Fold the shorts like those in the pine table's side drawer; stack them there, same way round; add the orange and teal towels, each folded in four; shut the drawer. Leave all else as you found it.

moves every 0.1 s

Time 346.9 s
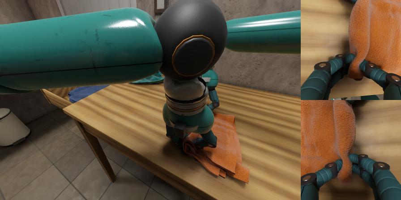C535 R540559318499595468414516549008t500479645i512503646m488505646e588496279 L524560290525596515586485451006t500522644i512500646m488498646e434507278 E500534

R507481498 L506483497500501500500
R509475497501500500500 L508476496t500477490i500517490m500517490
R511473496 L510474496t500483494i500513493m500513493
R512474495500501501500 L511475495500500501500t500489497i500508496m500508496
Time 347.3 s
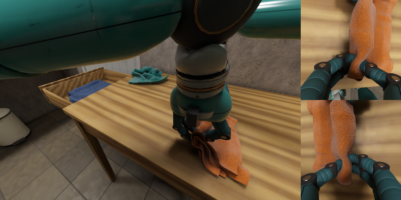C535 R544549317499595469414515549007t500479645i512503646m488505646e594492278 L527550289526595515586485451006t500522644i512500646m488498646e438503280 E500534

R514476495500501502500e520481495 L513476495500501502500e517484507
R516477495501500502500e522477494 L514477495501501502500e519483507
R518477495501500503500 L516477495502500502500
R518478494500501503500 L516478495502500502500
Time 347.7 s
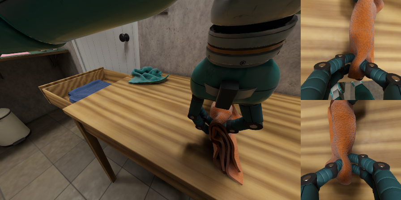C535 R550539315495596471414511550007t500479644i512503646m488505646e603484276 L533540287523596517586488450008t500523645i512499646m488497646e446497283 E500534

R519478494500501503500 L518478495502501502500
R520479494500501502500 L518479495502501502500
R521481494501501502500e519484488 L519481494502500502500
R521483493501501502500e520479486 L520483493501501502500
